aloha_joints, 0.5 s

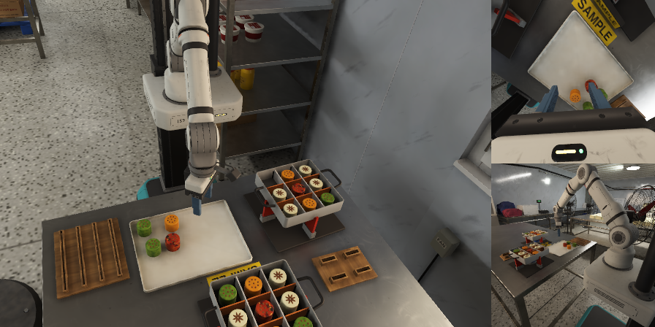R joints 9 38 92 1 50 -59, 635 -94 165, 0 1 -100, 76 -65 -1, 58. Torso joints 539. Base. Camera 1299 -291 933, -67 32 -67, 36 93 8
[0.165, 0.668, 1.610, 0.010, 0.865, -1.036, 0.53, 0.539, 0.000, 0.000, 0.000]

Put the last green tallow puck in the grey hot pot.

[0.364, 0.813, 1.479, 0.002, 0.848, -1.247, 0.53, 0.539, 0.000, 0.000, 0.000]
